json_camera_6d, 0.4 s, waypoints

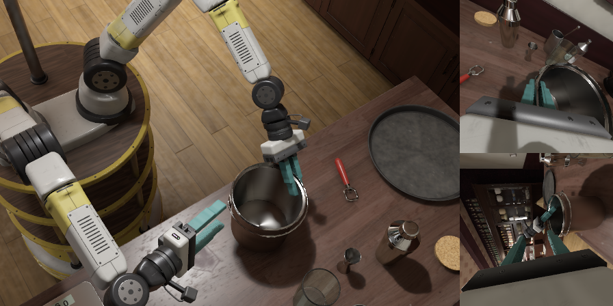R -26 137 1109, 64 -50 59, -8 72 69, 55. L 170 93 1326, 29 93 24, -77 38 -52, 12. Camera 1316, 7 -53 -85
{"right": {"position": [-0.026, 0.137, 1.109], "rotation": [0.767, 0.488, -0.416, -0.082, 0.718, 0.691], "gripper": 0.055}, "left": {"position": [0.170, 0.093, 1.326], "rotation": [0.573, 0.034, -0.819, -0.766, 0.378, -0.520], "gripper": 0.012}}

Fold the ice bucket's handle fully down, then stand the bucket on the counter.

{"right": {"position": [-0.026, 0.137, 1.109], "rotation": [0.768, 0.488, -0.415, -0.083, 0.719, 0.690], "gripper": 0.055}, "left": {"position": [0.170, 0.094, 1.327], "rotation": [0.574, 0.035, -0.818, -0.766, 0.378, -0.521], "gripper": 0.039}}
